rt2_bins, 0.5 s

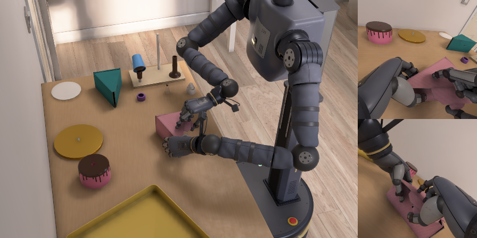R 432 90 928, 49 8 -87, 86 12 50, 35, tips 15 16 125, 15 88 126, 6 43 72, -10 41 64, -21 40 58. L 484 120 900, -11 -75 -65, -99 15 0, 37, tips 14 -17 125, 21 -71 125, 4 -67 125, -13 -62 121, -28 -65 109. Base. Camera 840 1375 2167, -21 -72 -66, -96 28 0

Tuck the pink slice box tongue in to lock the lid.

0 129 128 128 128 126 127 217 128 132 127 128 124 127 128 128 127 128 128 128 128 128 128 128 128 128 128 128 128 196 129 128 128 128 127 129 128 128 128 128 128 128 128 128 128 128 128 128
